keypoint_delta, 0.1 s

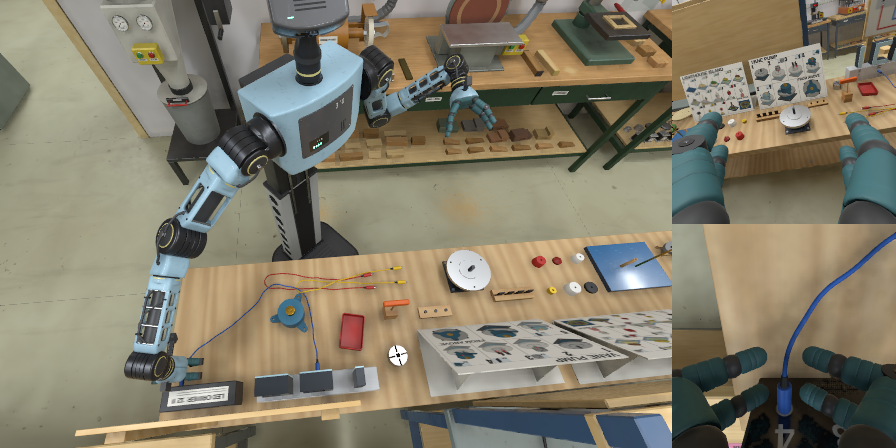R -437 1020 80, 0 100 0, 100 0 10, 27, tips 19 -21 109, 19 22 109, -19 22 109, -19 -21 109. L 440 689 770, 12 31 -94, -97 22 -5, 112, tips 19 66 131, 19 -66 131, -19 -66 131, -19 66 131. Base. Camera 1051, 1 86 51, 100 -1 0

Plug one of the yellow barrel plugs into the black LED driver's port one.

R501499500495500499504500500t500499500i500499500m500500500r500500500 L500500500 B500500500
